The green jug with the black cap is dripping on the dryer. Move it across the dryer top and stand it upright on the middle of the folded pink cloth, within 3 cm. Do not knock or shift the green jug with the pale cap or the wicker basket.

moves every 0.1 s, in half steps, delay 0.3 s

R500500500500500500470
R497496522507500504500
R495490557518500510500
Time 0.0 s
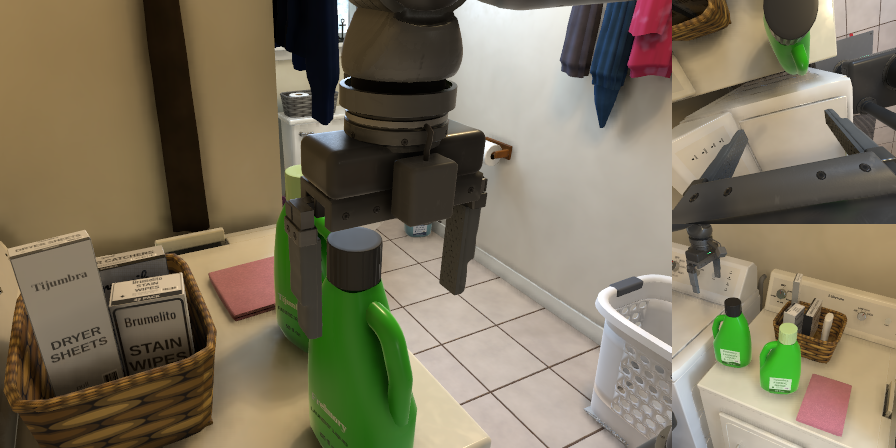C527 R510557323501600500590499544110e606502352

R491484589527500515500
R491486606533500516500
R491492606533500516500
R492494594529500515500
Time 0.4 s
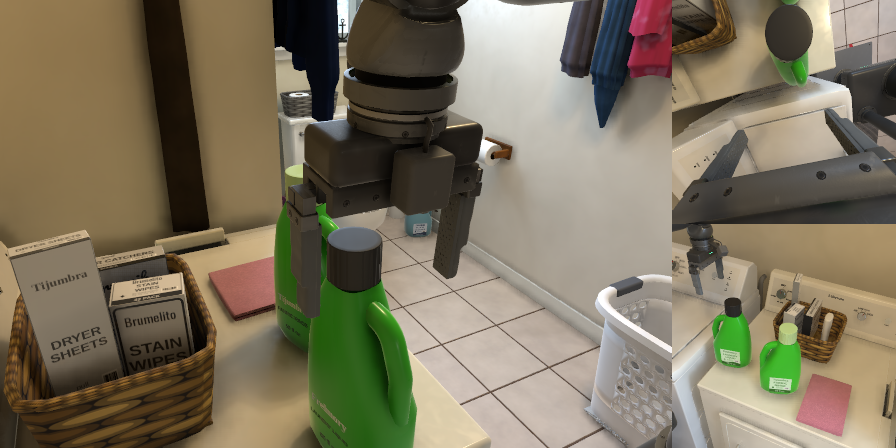C527 R510555330496600508590500544110e607502353

R493496563522500511500
R497498530
hold
hold
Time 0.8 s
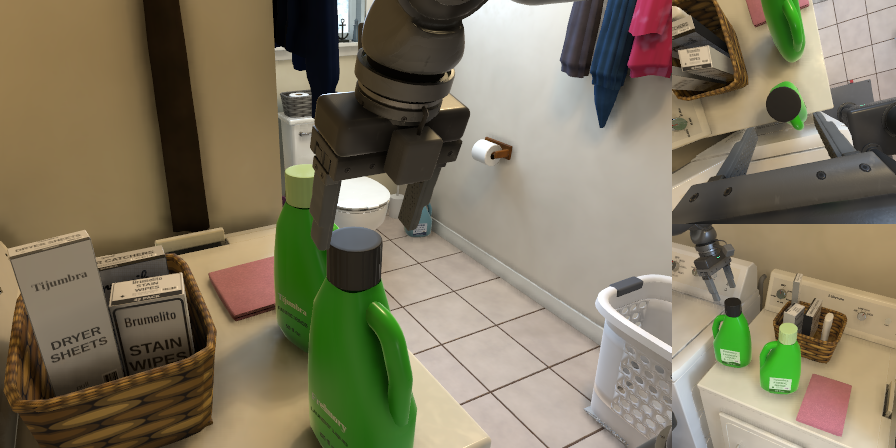C527 R508554350486595528590500544080e613501355

R500504500
R495526509
R490550518
R487562521
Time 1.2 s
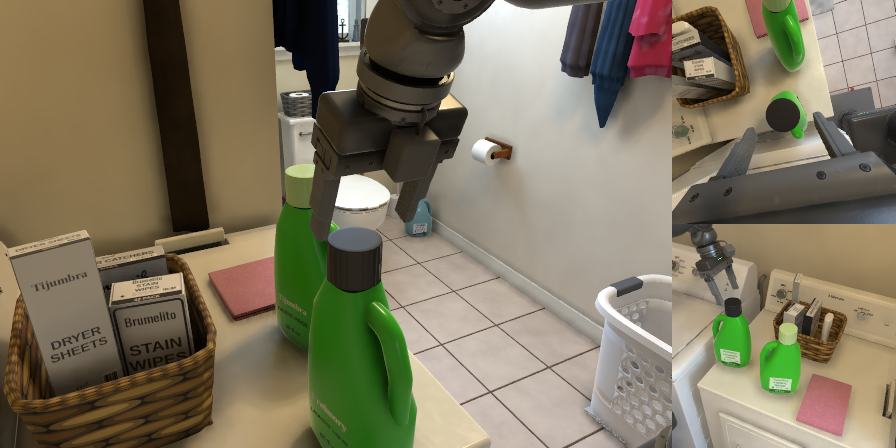C527 R507554352485594531590500544080e614500355

R490560518500500500462
R493546515
R495532511
R496516505
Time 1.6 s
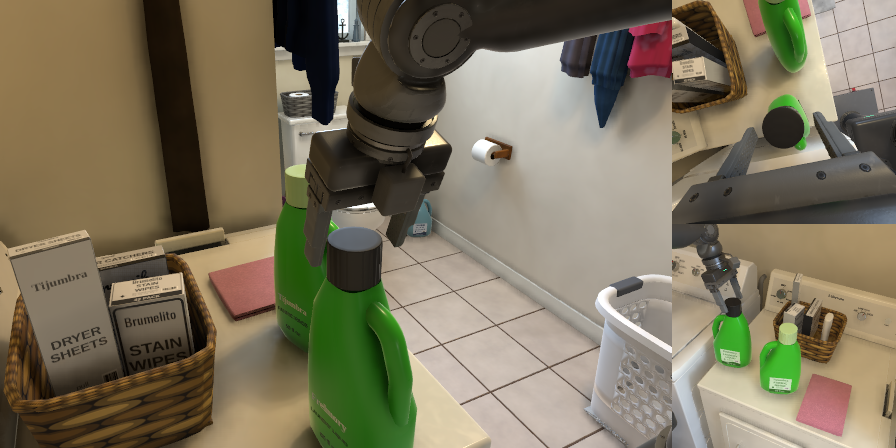C527 R505564356485594531590500544080e613501356

R499506502
hold
hold
hold
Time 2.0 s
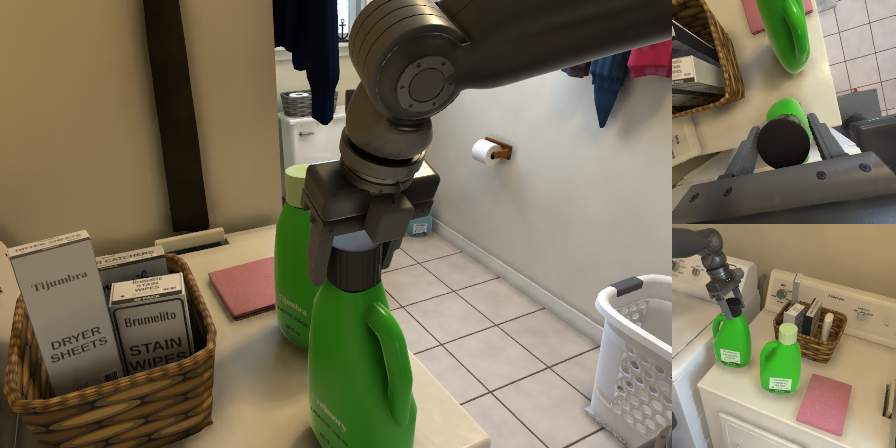C527 R504570357485594531590500544061e611501356

hold
R500478500
R500454500
R500426500
R501410496
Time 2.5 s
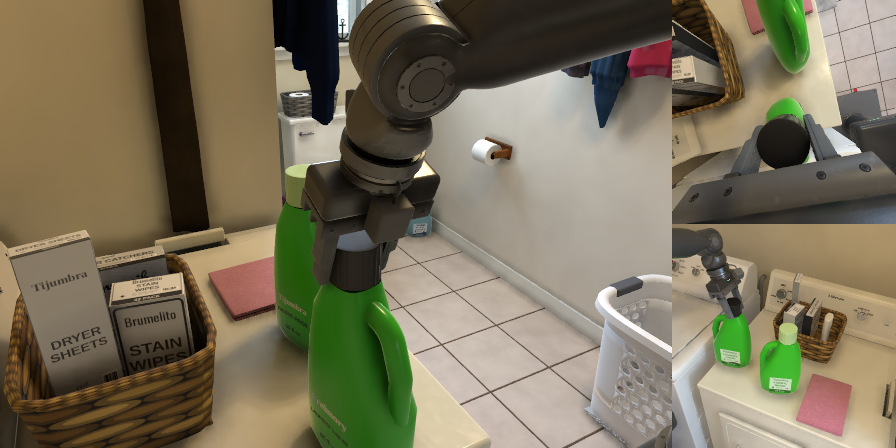C527 R505570357485594531590500544055e611501356

R503432497
hold
R500490500
hold
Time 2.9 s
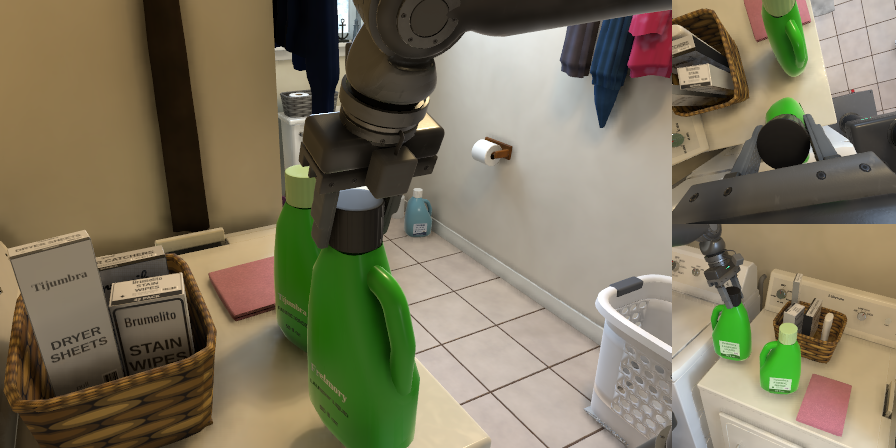C527 R505557357485594531590500544055e612501356

hold
R502490499
R506490502
R521490515498498499500
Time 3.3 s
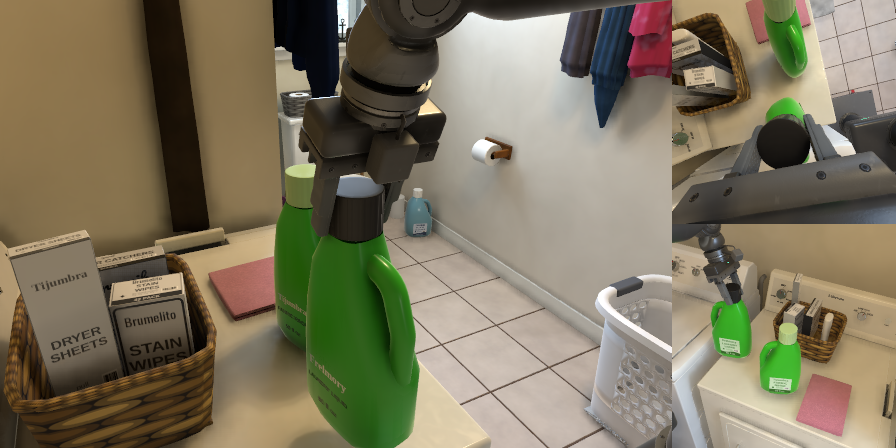C527 R504556358485594531590500544055e612501356

R540490533
R562490557499496498500
R578490572501496498500
R584490580501494498500
R579490583501494498500
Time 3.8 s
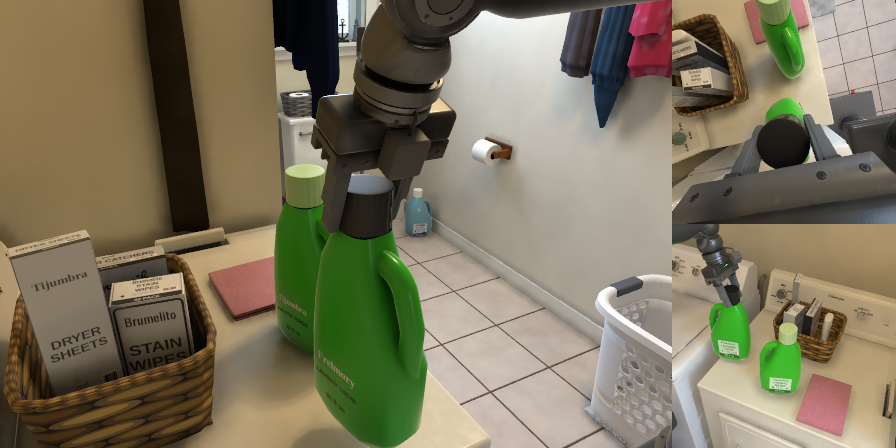C527 R508556361484594530589501545055e617500357

R569490590498494499500e571502520
R558490597500492500500
R537490605500490500500
R514492611501488498500
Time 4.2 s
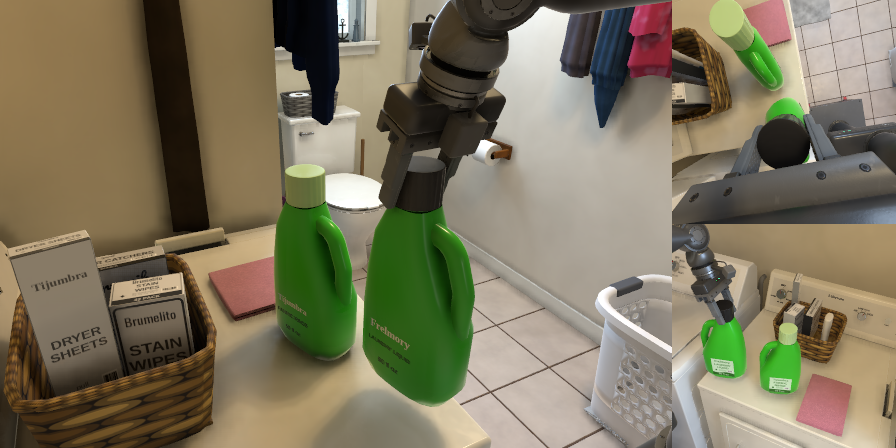C527 R524556377484594530587500549055e633499361

R487492611500488500500
R467494607500486500500
R450494602500486500500
R443494598500484500500
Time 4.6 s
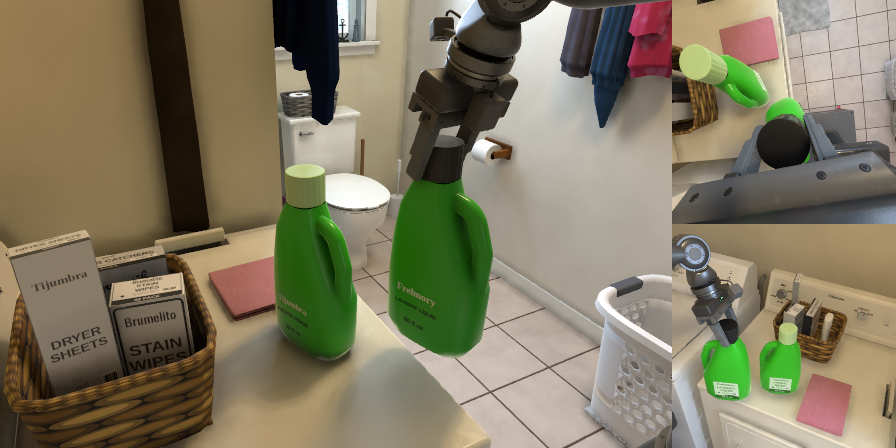C527 R531557398482594528584500555055e641499363

R434494593500484500500
R427494588500484500500
R419494580502484501500
R413494572502482501500
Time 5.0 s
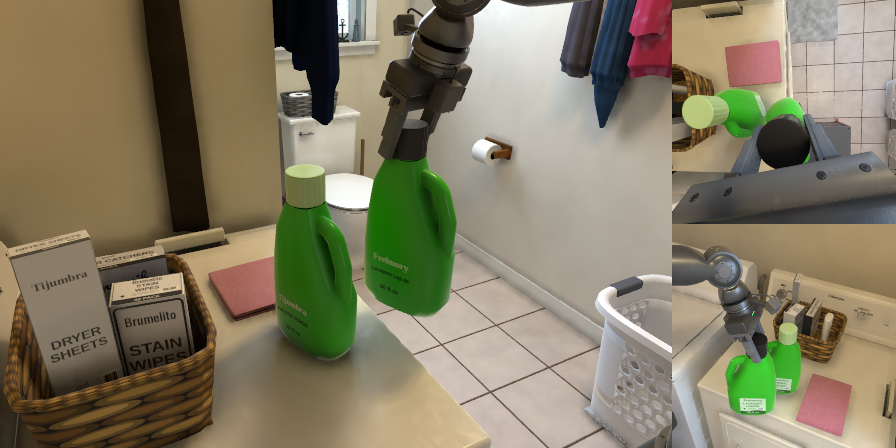C527 R522557419479594526578500563055e627499363

R403496562500482500500e381536526
R398496554500482500500
R392496540500482500500
R393496530500484500500
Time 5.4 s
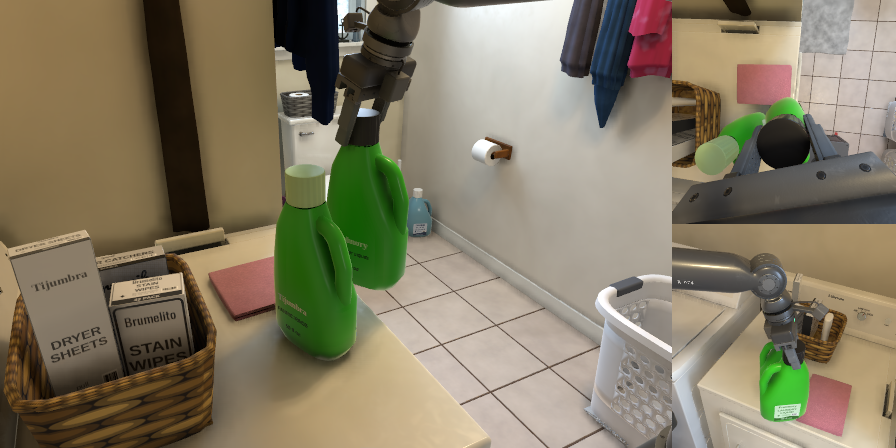C527 R506558436475594524569500572055e605503367

R397496515500486500500
R407494503500488500500
R430492497500490500500
R451492495500494500500
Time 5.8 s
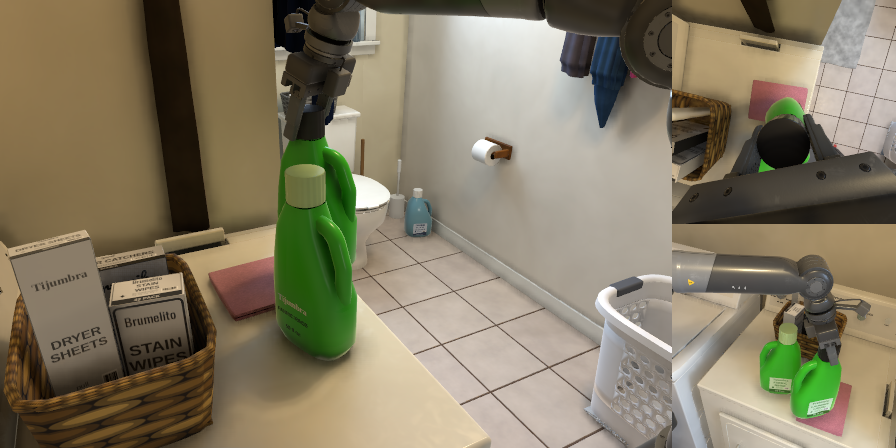C527 R485559445473594520560500580055e581513375

R478490497
hold
hold
hold
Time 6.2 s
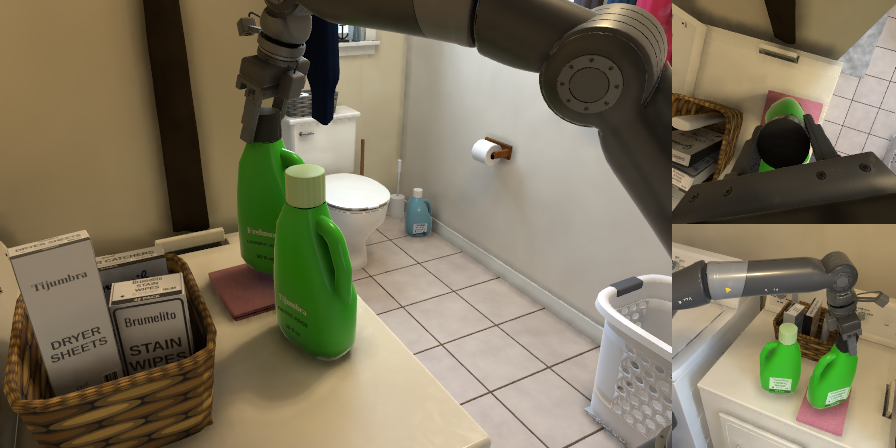C527 R469560446471594518554501584055e568523381

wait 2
R502488499
hold
R505488497
hold
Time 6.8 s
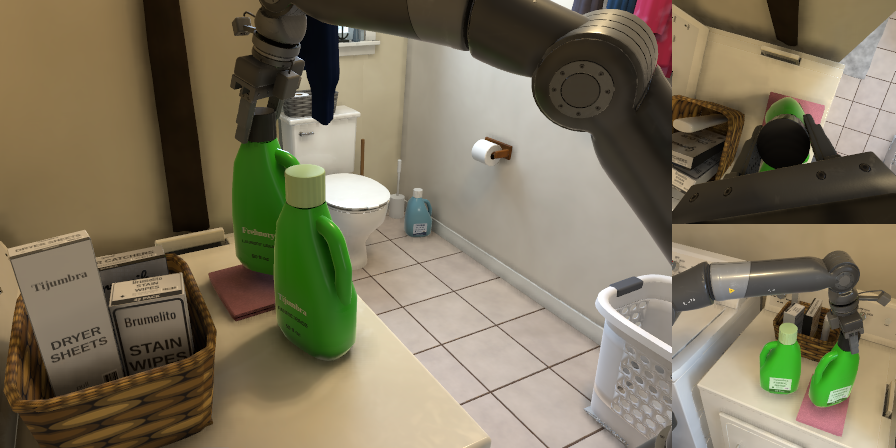C527 R468560445471594518554500584055e568523381

hold
hold
hold
R501508498
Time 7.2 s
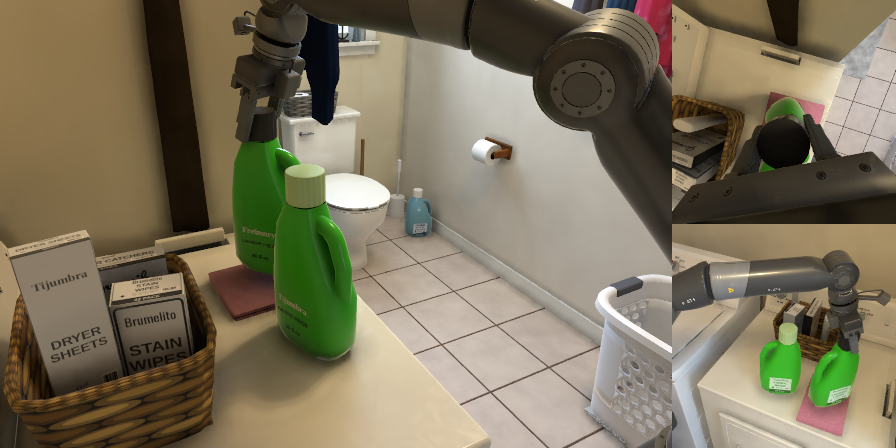C527 R468559445471594518554500584055e568523381

R499526498
R499530498
R503514497
R505498497501500498500
hold
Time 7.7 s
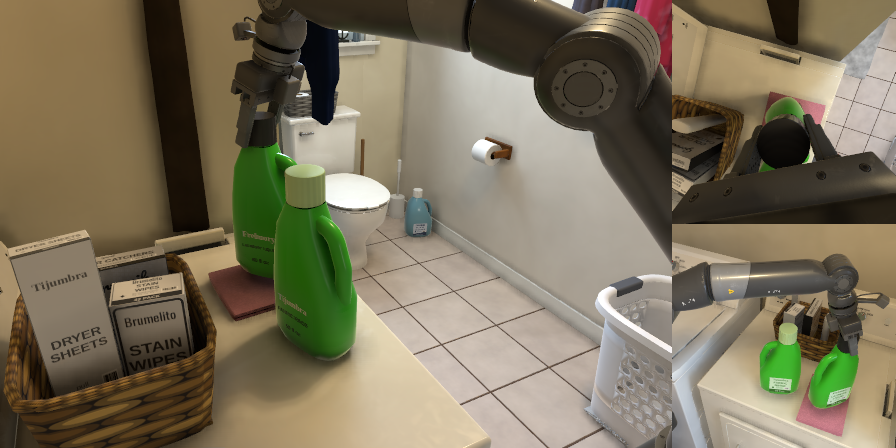C527 R467563445471594518554500584055e568523381

hold
hold
R502504501500500500511
hold
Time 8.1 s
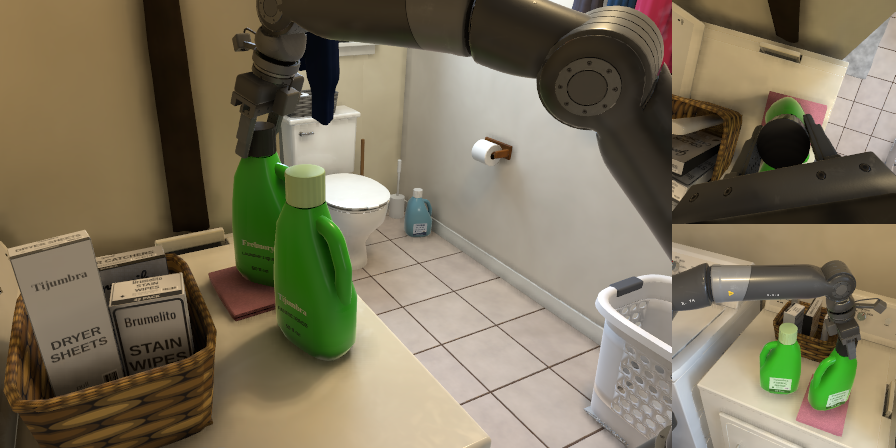C527 R467566445471594518554500584055e568523380

hold
hold
hold
hold
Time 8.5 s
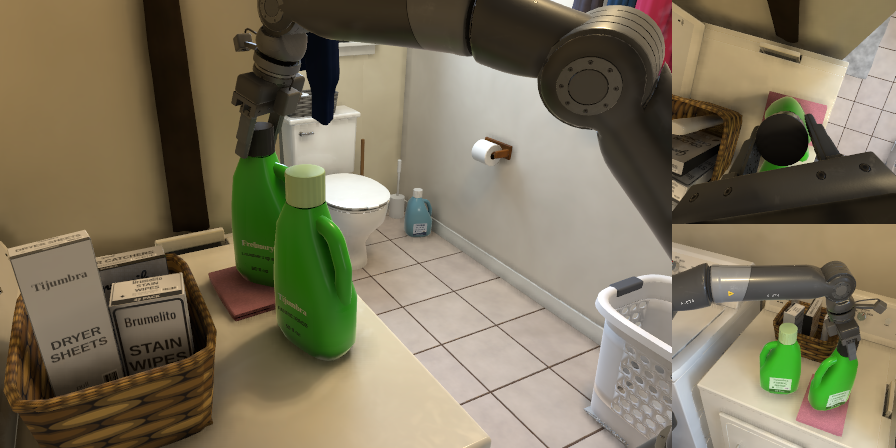C527 R468566445471594518554500584062e568522380

R503486497500500500534
R512462493
R523434486
R531416480
R536410478
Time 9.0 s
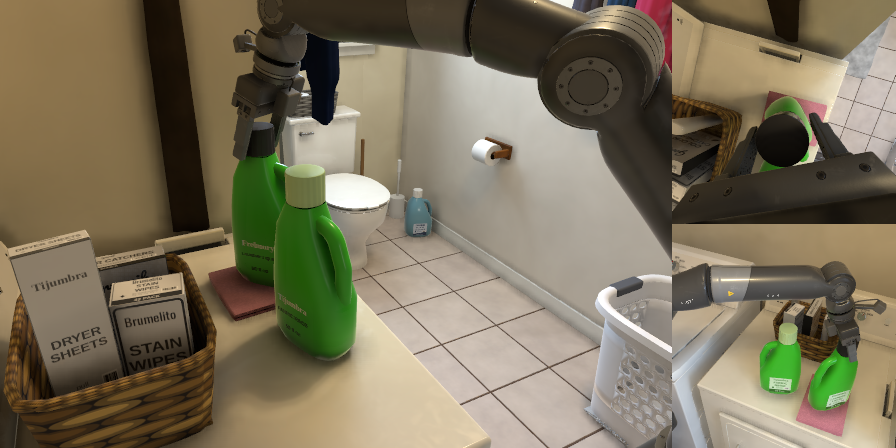C527 R468565445471594518554500584074e568522380

R538418478
R530442484
R515472492
hold
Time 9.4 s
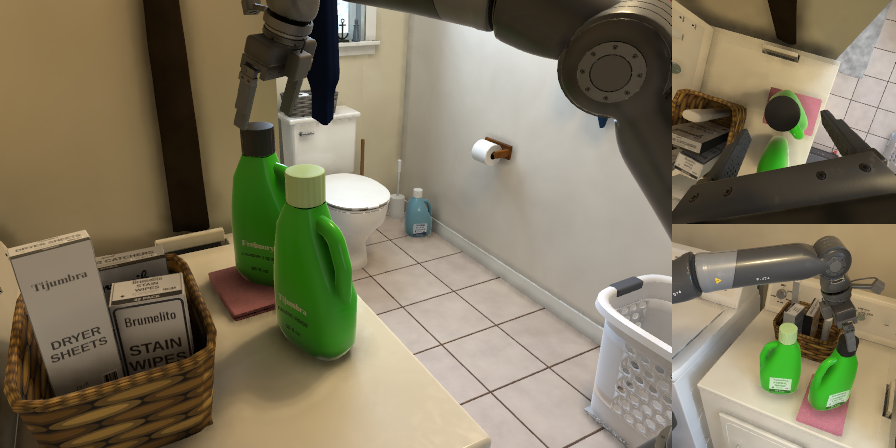C527 R474550441471594518554500584100e573519379

R500500500
hold
hold
hold
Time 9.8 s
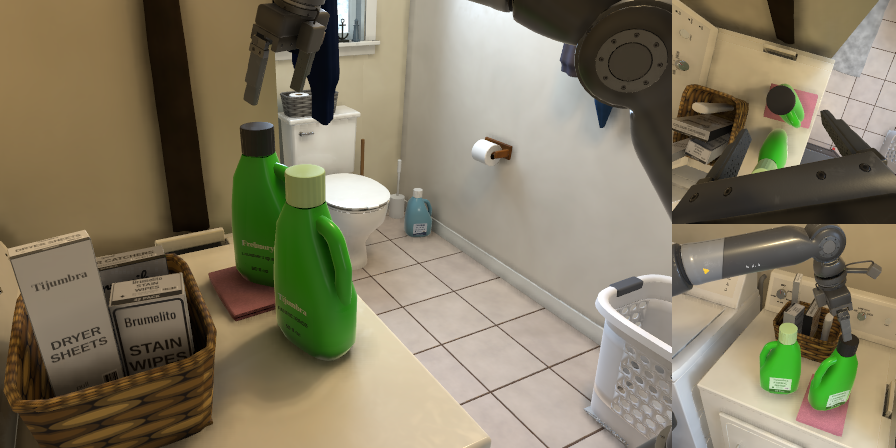C527 R477542439471594518554500584100e576517378

hold
hold
hold
hold
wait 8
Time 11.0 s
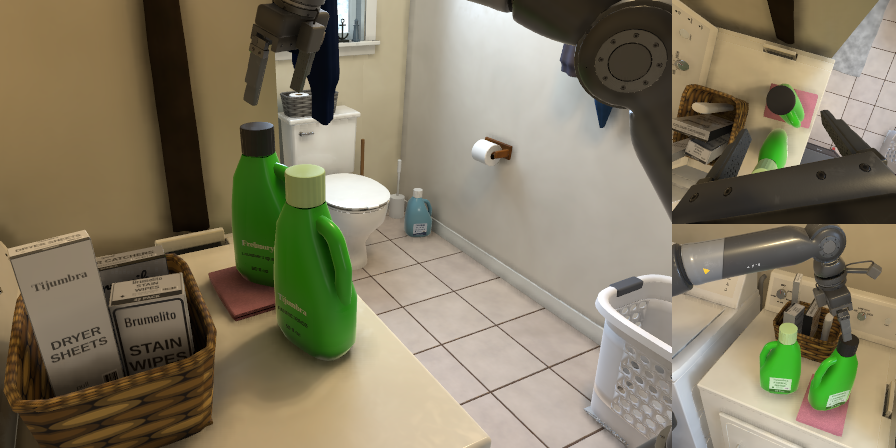C527 R477542439471594518554500584100e576517378

done
